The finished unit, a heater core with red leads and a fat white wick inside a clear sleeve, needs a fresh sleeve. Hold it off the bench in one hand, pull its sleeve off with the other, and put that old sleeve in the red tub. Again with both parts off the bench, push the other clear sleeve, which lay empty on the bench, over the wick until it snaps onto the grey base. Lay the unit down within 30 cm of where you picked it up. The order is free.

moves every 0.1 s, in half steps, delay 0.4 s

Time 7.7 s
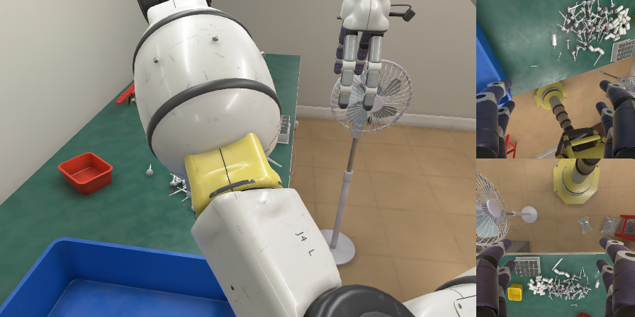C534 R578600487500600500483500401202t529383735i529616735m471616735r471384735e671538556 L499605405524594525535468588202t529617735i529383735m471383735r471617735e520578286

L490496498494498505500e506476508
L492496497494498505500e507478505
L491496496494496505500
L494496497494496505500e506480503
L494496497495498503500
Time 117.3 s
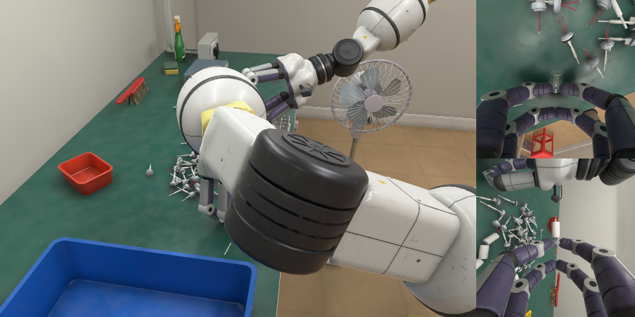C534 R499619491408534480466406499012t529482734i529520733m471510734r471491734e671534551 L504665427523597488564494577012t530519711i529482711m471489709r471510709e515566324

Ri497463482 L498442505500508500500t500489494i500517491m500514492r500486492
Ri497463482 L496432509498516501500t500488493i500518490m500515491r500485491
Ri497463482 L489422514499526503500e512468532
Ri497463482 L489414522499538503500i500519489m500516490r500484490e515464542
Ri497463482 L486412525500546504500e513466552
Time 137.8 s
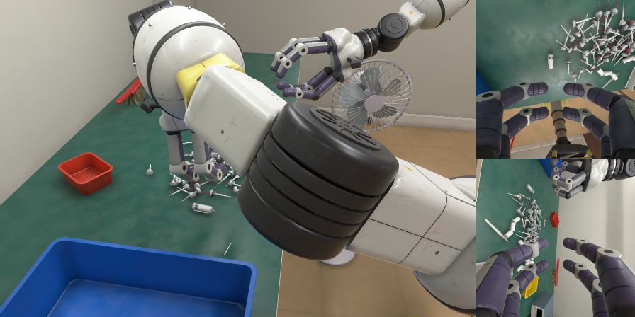C534 R534607510408534480466406499035t530470734i529530735m471530735r471470734e710526565 L487630431528596506527486595031t530528710i529472711m471473710r471528710e519557322

hold
hold
hold
hold
hold
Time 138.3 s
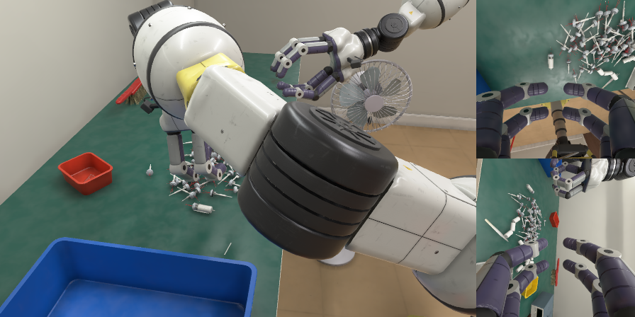C534 R534607510408534480466406499035t530470734i529530735m471530735r471470734e710526565 L487630431528596506527486595031t530528710i529472711m471473710r471528710e519557322

hold
hold
hold
hold
hold
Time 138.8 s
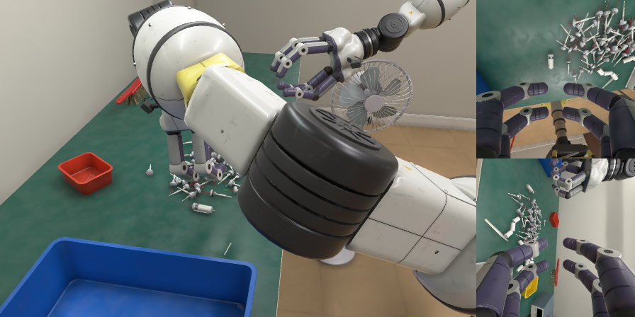C534 R534607510408534480466406499035t530470734i529530735m471530735r471470734e710526565 L487630431528596506527486595031t530528710i529472711m471473710r471528710e519557322

done
